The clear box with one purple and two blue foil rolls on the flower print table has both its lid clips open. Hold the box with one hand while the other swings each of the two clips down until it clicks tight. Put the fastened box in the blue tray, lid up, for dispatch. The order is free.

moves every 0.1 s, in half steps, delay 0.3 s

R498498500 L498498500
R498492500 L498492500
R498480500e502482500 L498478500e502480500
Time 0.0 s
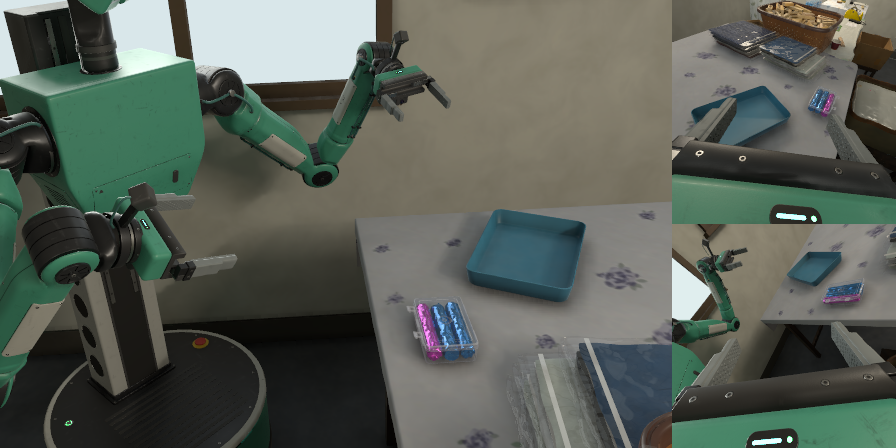C528 R453611450564531571557543430110e359661433 L545613583546534418412507454110e481673656

R496464500e500466500 L496462502e500464500
R496452502e502456500 L496452502e502454500
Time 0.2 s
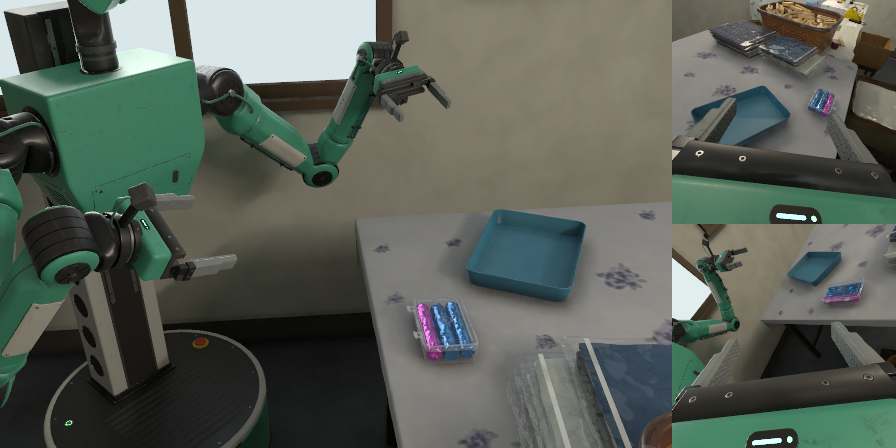C528 R453610450564531571557543430110e359661433 L545613583546534418412507454110e481673656

R496448502e504454498 L496448500e506452502
R498452500e504456498 L498452500e504454500
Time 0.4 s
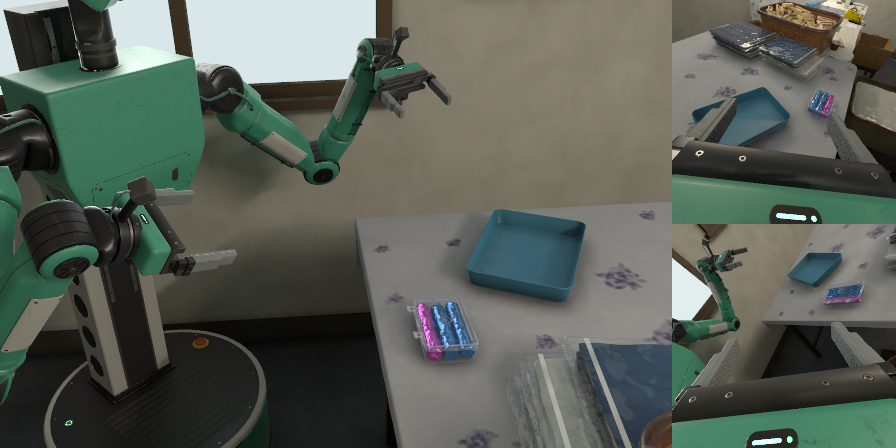C528 R454607450564531571557543430110e359660433 L546610583546534418412507454110e481671656

R498464500e500462502 L498464500e498464498
R498478500e496474504 L498478500e490476496
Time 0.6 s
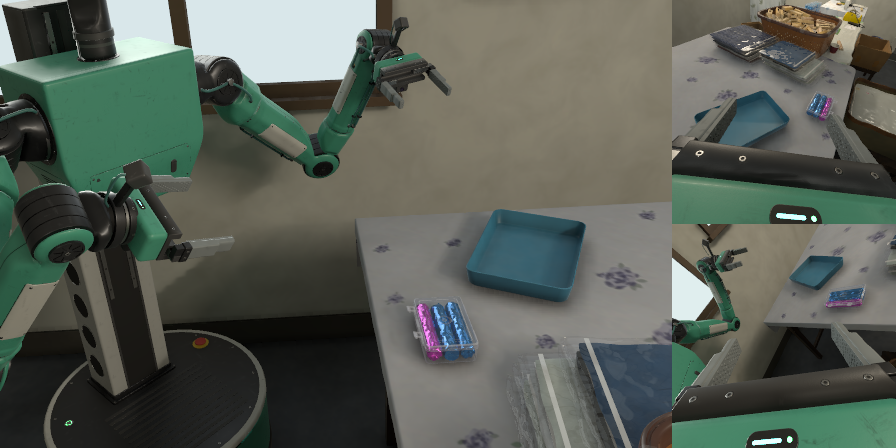C528 R453602450564531571557543430110e359655433 L545605583546534418412507454110e481667657

hold
hold
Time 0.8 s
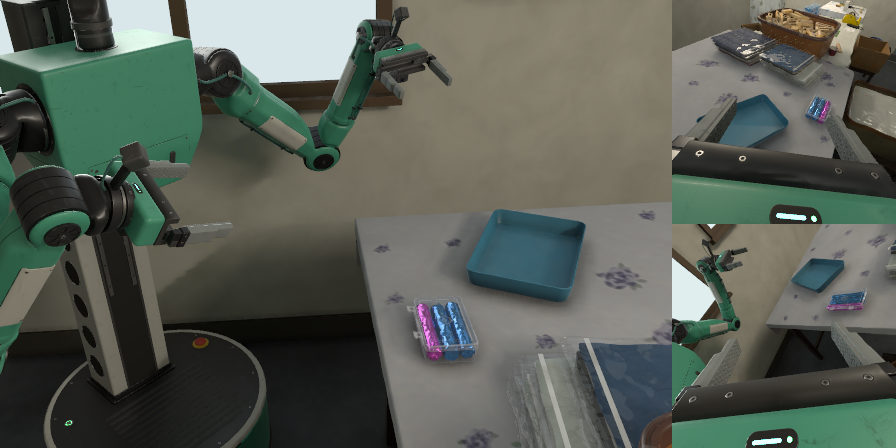C528 R453597450564531571557543430110e359650432 L545600583546534418412507454110e482661657

hold
hold
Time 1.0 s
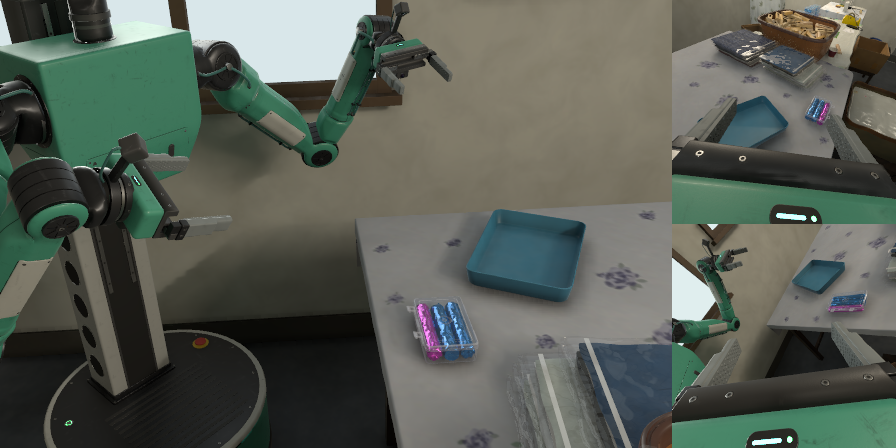C528 R453595450564531571557543430110e359646433 L545598583546534418412507454110e481658656

hold
R504506504498502500496 L496504492502502500500
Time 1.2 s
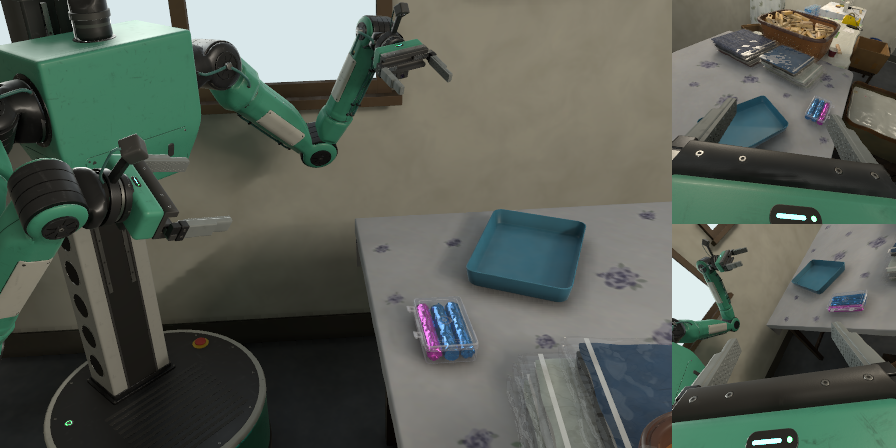C528 R453596450564531571557543430110e359646433 L545598583546534418412507454110e480659656

R514516508496504500484 L495514480
R532534513494506502500 L497530462506504502500
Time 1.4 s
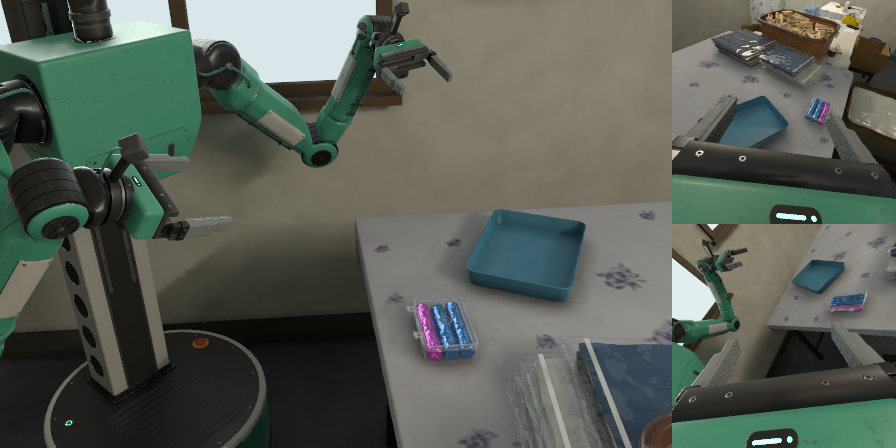C528 R453596450564531571557543430110e359646433 L545598583546534418412507454110e480658656

R547548519490508504485 L494544446510508504500
R559560522486512504500 L494556432512510506500
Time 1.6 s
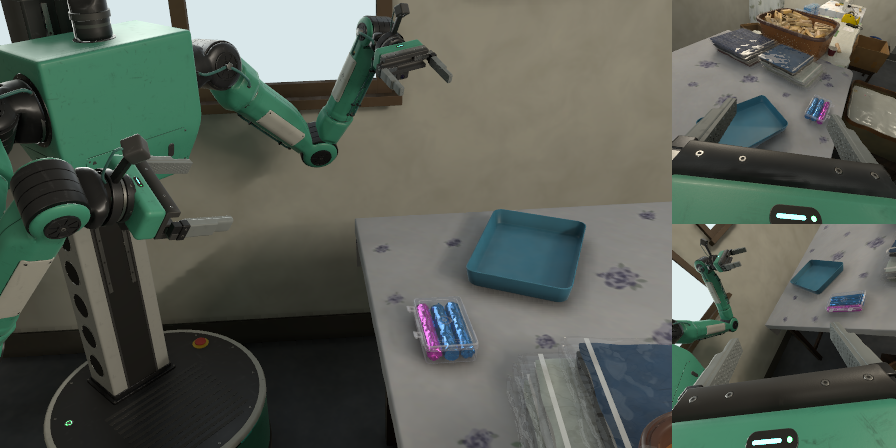C528 R454597450565532570556542429097e359647433 L545599582545535418411507454110e481658656

R565568524484512504484 L494564424512510506500
R567572526484512504500e525520521 L492566422514512506500
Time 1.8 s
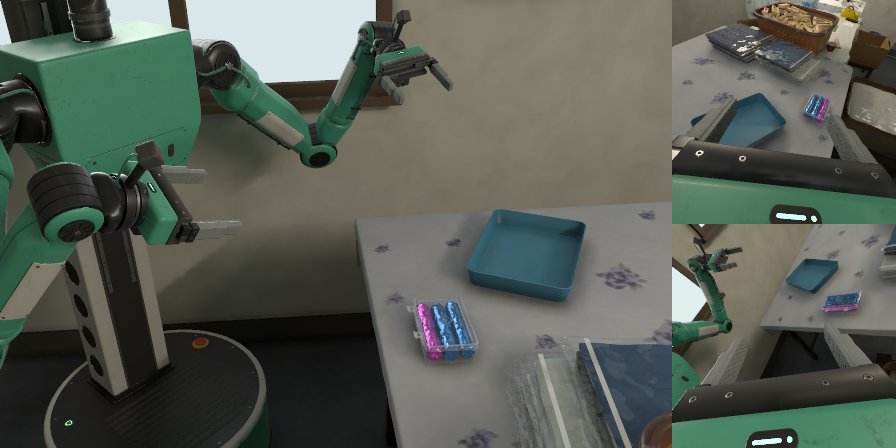C528 R459601452566534567554541426084e359648434 L545603577543538418410507456110e480659656

R567572526484514504484e527522525 L492568420514512506500
R567572526484516504500e529520525 L494568420514512506500e521502467
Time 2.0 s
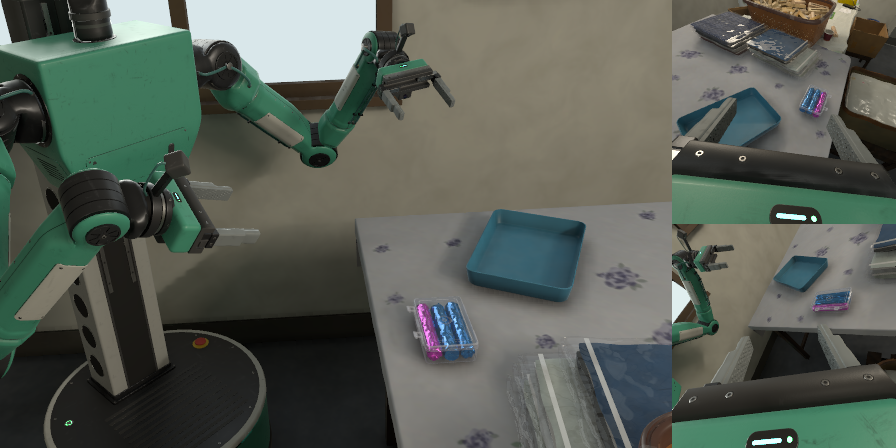C528 R466608454568539562550537422069e361649436 L545610569539543418409507460110e481659655

R567570524484514504485 L494566420512510506500
R567570524484514504500 L492564420512510506500
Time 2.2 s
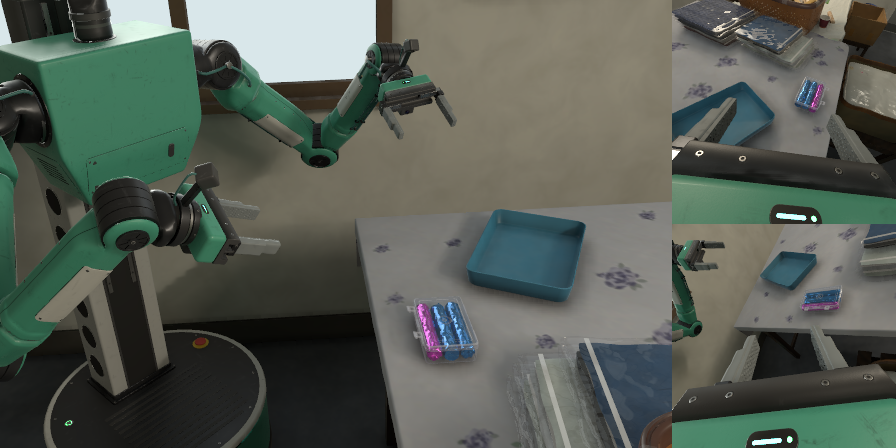C528 R474617457570544556546533418053e364651438 L544618560534548419407507465110e483658654

R567570526484514504484 L494566420514512506500
R567570526484514504500 L494566420514512506500
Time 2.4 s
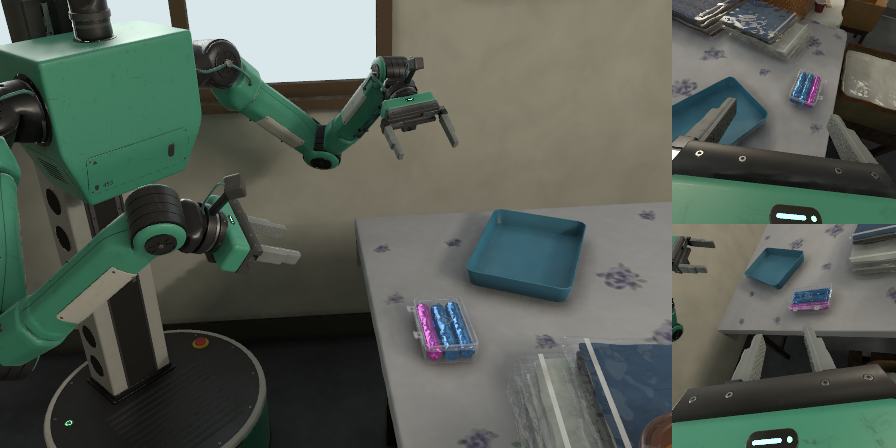C528 R481625460572548550540529413037e367653441 L544626551530553421405507469110e485658651

R567568524484514504485 L494566422514510506500e520512437
R565568524486514504500 L492566422514510506500e516514431
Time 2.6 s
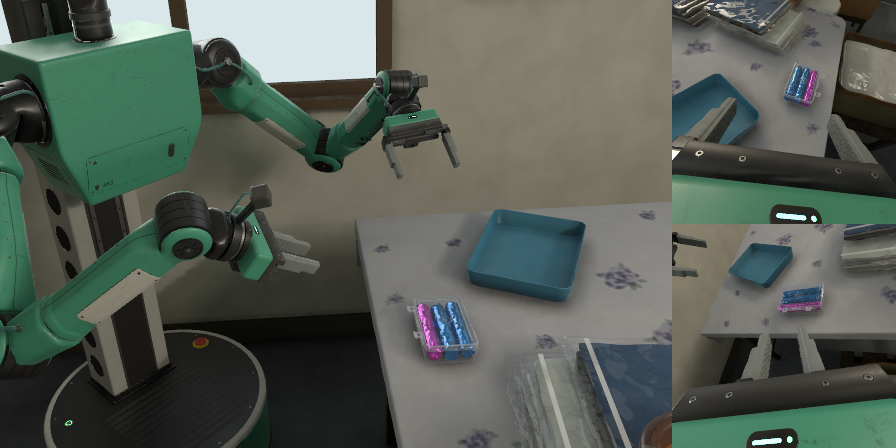C528 R489633463573553543535525410022e370655443 L543633542525558422404506473110e487659647

R565570524484514504500 L492566422512512506500e516510431
R565570524484516506500 L494566424514512506500e514506432
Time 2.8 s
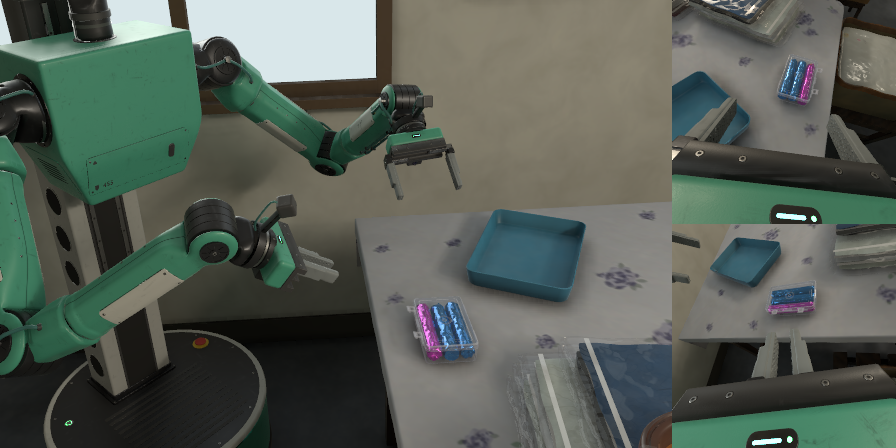C528 R497641466574556536530520407006e374656446 L543641533521562425403505478110e490659641

R563570522484516506500 L494566426514512506500e514504430
R557564520484514504500 L494562434514510506500e512502434
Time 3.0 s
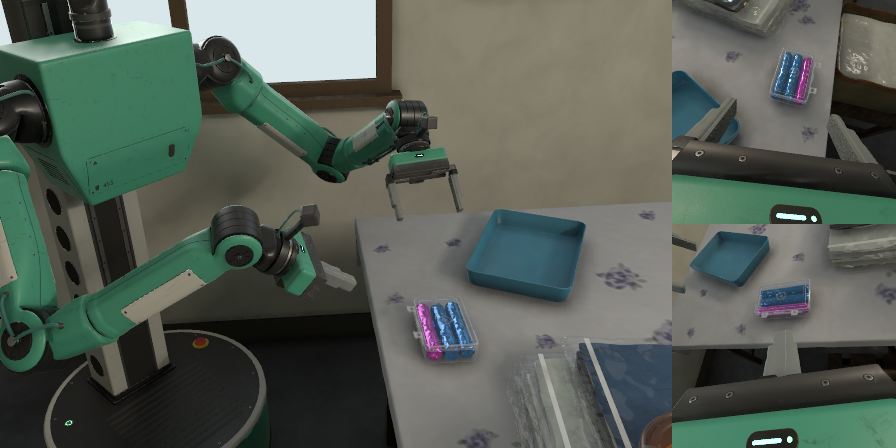C528 R505649469575559529525515404000e379657449 L542649524516567427402504482110e492660634

R547552517486512504500 L494552446512510504500e508502444
R532534511490508502500 L495534460508506502500
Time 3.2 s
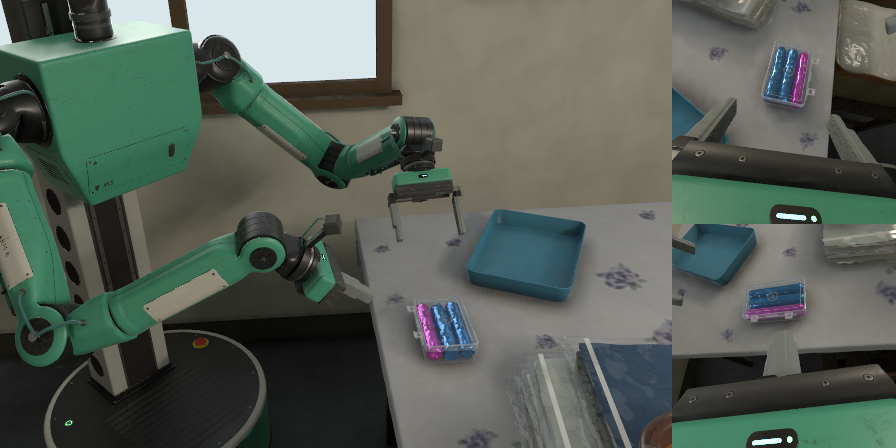C528 R512657472575563521519509402000e384658453 L542657516511571431401503487110e493661627

R518520507494506500500 L495520476504504502500
R506508504 L496506490
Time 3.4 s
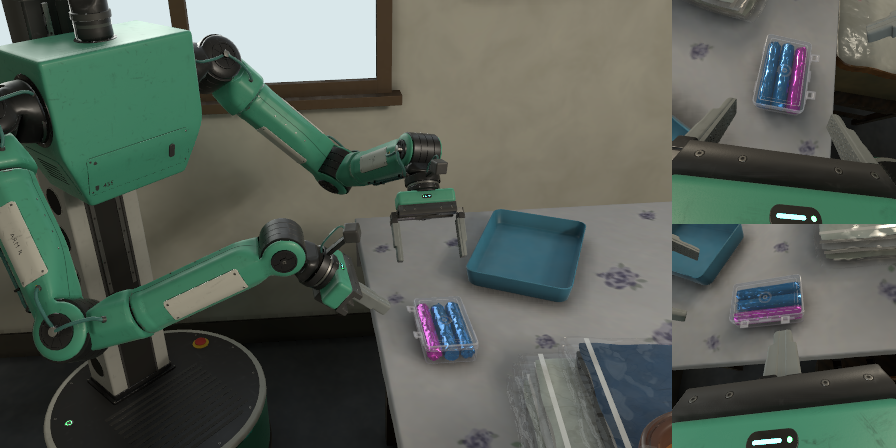C528 R518664474574565514515504401000e388659458 L542664509506575434400501491110e495662620

hold
L498498500
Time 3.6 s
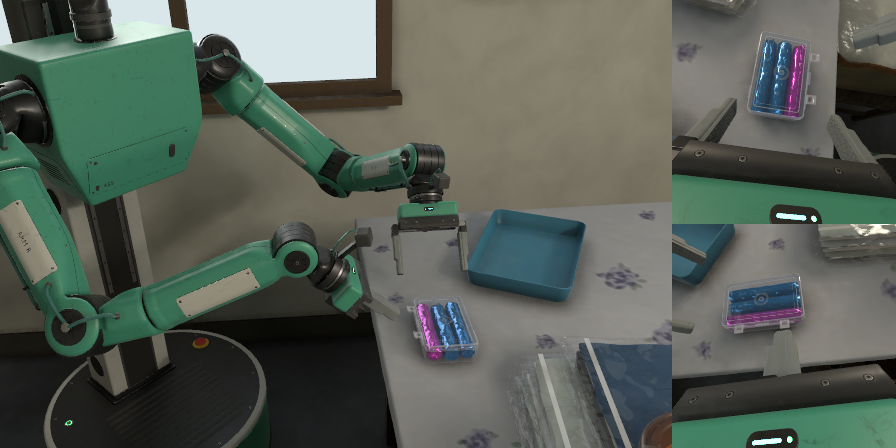C528 R522667475574566510512501401000e392659461 L541668505504577436400500494110e495662615

R496498500
hold
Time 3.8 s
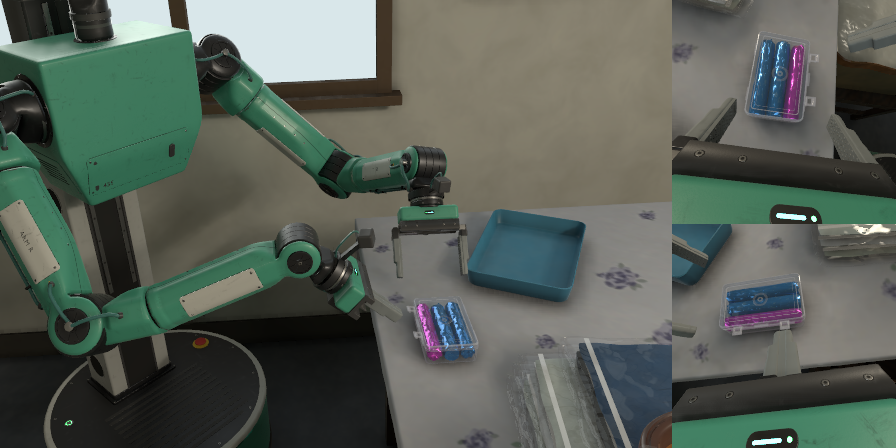C528 R522668476574566508511500401000e392659462 L541668504503577436400500494110e495662614

hold
L496496500
R496496498 L496494500
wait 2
